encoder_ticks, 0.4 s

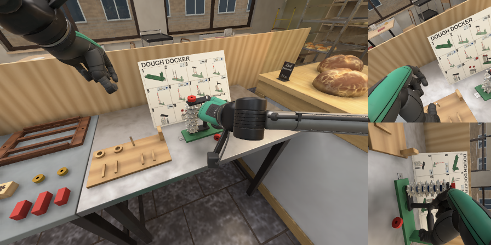R joints 114 38 -99 120 37 -62 30, 571 -15 125, 60 -27 -76, 52 85 11, 29, tips 15 16 124, 15 77 125, 6 44 74, -10 40 66, -22 39 60. L joints 133 72 -83 125 80 -94 85, 496 243 280, 13 -23 -96, -87 -50 0, 25, tips 16 -19 106, 16 -75 108, 7 -44 74, -10 -40 66, -21 -40 59. Torso joints 135. Base. Head 10 24. Camera 213 16 418, 75 16 -64, 17 -98 -5
3344,2479,921,3419,2466,1339,2387,29,15,16,124,15,77,125,6,44,74,-10,40,66,-22,39,60,3557,2868,1105,3467,2958,982,3016,25,16,-19,106,16,-75,108,7,-44,74,-10,-40,66,-21,-40,59,135,0,0,2048,2162,2321

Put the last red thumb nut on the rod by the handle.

3293,2526,835,3458,2276,1437,2305,29,15,16,124,14,77,125,6,44,74,-10,40,66,-21,39,60,3556,2868,1104,3467,2957,983,3016,25,16,-19,106,16,-75,108,7,-44,74,-10,-40,66,-22,-40,58,135,0,0,2048,2160,2321
